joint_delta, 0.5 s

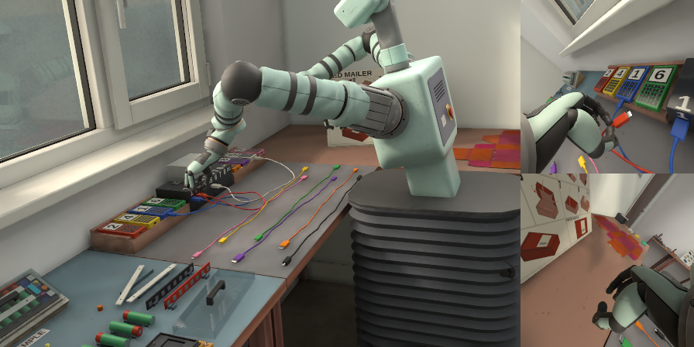R joints 115 84 -113 115 -108 123 -4, 377 -361 101, 4 -17 -98, -98 -18 0, 9, tips 15 24 90, 14 55 91, 6 36 62. L joints 117 71 -114 114 -142 97 -69, 548 300 90, 13 -6 -99, -39 -92 0, 0, tips 14 -29 91, 17 -41 92, 6 -37 56. Torso joints 158. Base. Camera -239 1489 573, 43 -85 -30, -90 -42 -8

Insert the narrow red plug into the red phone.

Rt500500500i499501500m500500500 L448576476393529487492500t502491496i501508494m499500502 B500500500
